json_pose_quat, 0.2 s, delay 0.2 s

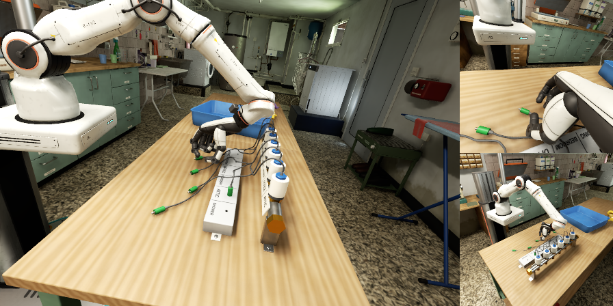R 535 13 47, -28 -29 -92, -71 71 -1, 16, tips 24 41 155, 24 93 157, 9 62 106, -14 57 93, -31 55 84. Base. Camera 538 -714 421, 12 90 -42, 99 -7 12
{"arm": {"position": [0.535, 0.013, 0.047], "rotation": [0.189, 0.374, -0.904, 0.082], "gripper": 0.016, "thumb": [0.024, 0.041, 0.155], "index": [0.024, 0.093, 0.157], "middle": [0.009, 0.062, 0.106], "ring": [-0.014, 0.057, 0.093], "little": [-0.031, 0.055, 0.084]}, "base": [0.000, 0.000, 0.000]}

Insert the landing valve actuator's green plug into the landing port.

{"arm": {"position": [0.529, 0.008, 0.033], "rotation": [0.189, 0.371, -0.905, 0.081], "thumb": [0.024, 0.040, 0.155], "middle": [0.008, 0.062, 0.105], "little": [-0.030, 0.056, 0.084]}}
